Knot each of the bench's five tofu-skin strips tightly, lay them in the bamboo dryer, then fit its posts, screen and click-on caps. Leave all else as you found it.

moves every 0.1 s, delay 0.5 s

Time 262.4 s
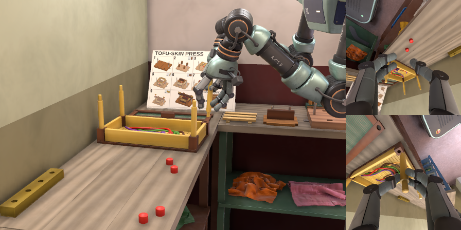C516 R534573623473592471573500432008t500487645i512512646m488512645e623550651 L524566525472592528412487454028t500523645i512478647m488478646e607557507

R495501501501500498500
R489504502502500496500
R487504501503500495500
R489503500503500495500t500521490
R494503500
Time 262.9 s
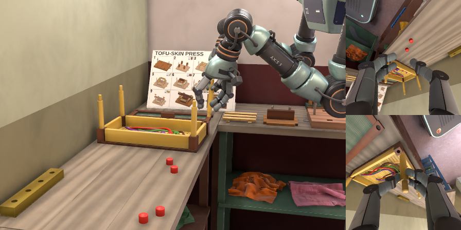C516 R535573623473592470574500432008t500487645i512512646m488512645e624550651 L524567525472592528412488454028t500523645i512478647m488478646e606557507

R499504500501500499500
R502505500
R502505500
R501505499
R501504499
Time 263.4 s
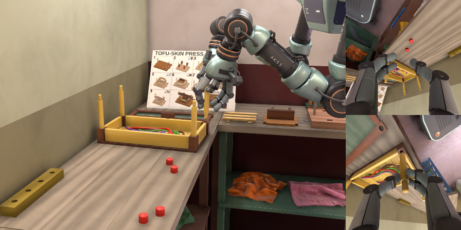C516 R530575623479594474573498432008t500487645i512512646m488512645e615553644 L524567525472592528412488454028t500523645i512478647m488478646e606557507

R501505499
R501506500
hold
R501503500
hold
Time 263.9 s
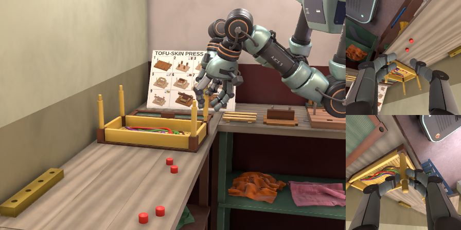C516 R530578624480594474573497432008t500487645i512512646m488512645e615553642 L524566525472592528412487454028t500523645i512478647m488478646e607557507

hold
R501507500t500524488i500480491m500480490
R502512501t500526486i500479489m500478489
R502514501i500478489
R502515501
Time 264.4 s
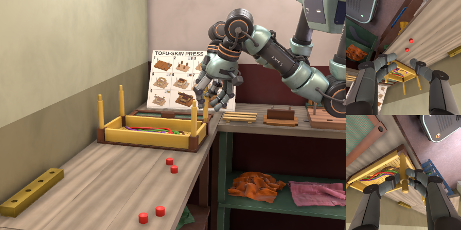C516 R530580623479594474574498432008t500487645i512512646m488512645e616554641 L524566525472592528412487454028t500523645i512478647m488478646e607557507

R501511501t500526486
hold
hold
R501503500
R501502500t500519491i500484493m500484493
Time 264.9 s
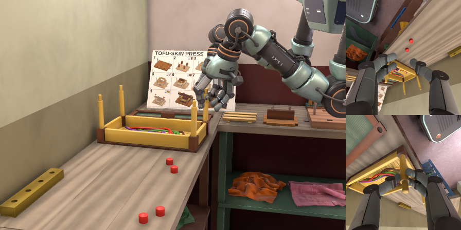C516 R530583623479594474574498432008t500487644i512512646m488512645e617554640 L525566525472592528412487454028t500523645i512478647m488478646e606557507

R501501500t500507498i500494498m500494498
Rt500499500i500501500m500501500
Rt500498500i500502500m500502500
Rt500497500i500503500m500503500
Rt500496500i500504500m500503500
Rt500493500i500508500m500507500
hold
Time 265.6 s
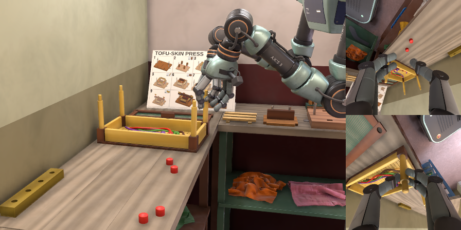C516 R530584623479594474574498432008t500487645i512512646m488512645e617554640 L524567525472592528412488454028t500523645i512478647m488478646e606557507

Ri500505501m500504501
Rm500502501
hold
hold
hold
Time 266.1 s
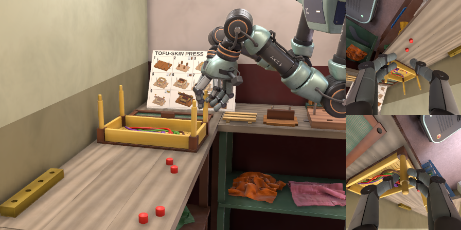C516 R530585624480594474573498432019t500481645i512517646m488517646e617554640 L524566525472592528412488454028t500523645i512478647m488478646e606557507

hold
R501498499
R501492499
R501484499
R501475500
R501469500
R501466500
R499468501500501500500t500498501i500502500m500502500
R494479509500508499500
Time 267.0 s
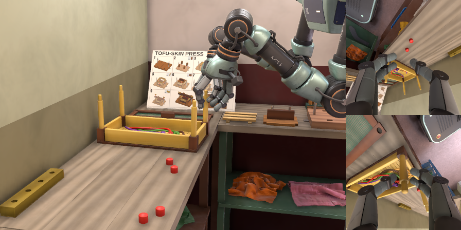C516 R530583623480594474573497432028t500477645i512522647m488522647e617554640 L524566525472592528412488454028t500523645i512478647m488478646e607557507

R489492518501515497500t500498500
R481501530501519497500
R476507537501519497500
R475515540502519497500
R475521540502520498500
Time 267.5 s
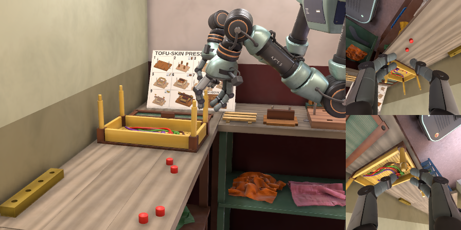C516 R529568624479594475573498432028t500477645i512522647m488522647e611552645 L524566525472592528412488454028t500523645i512478647m488478646e607557507

R475525539502520498500
R475526538502520498500
R475526538502520498500
R475527538502520498500
R476531537502520497500
